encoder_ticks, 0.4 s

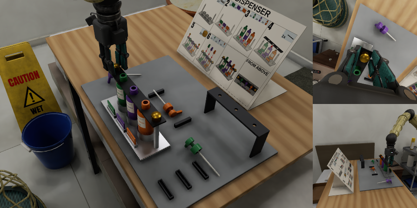R joints 136 17 49 104 -48 -63 129, 684 21 157, 0 0 -100, 93 37 0, 33. Torso joints 516. Camera 592 -685 653, 22 69 -69, 95 -30 0
3590,2238,2604,3229,1499,1337,3512,33,516

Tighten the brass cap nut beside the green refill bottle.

3514,2291,2705,3229,1403,1262,3007,33,516
